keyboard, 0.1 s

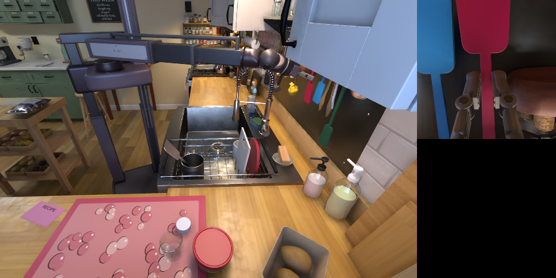R 419 218 806, 93 36 1, -2 0 100, 11. Camera 1517, 0 55 84, 100 0 0

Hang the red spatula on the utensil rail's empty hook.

> d4 f1 w1 j1 x10
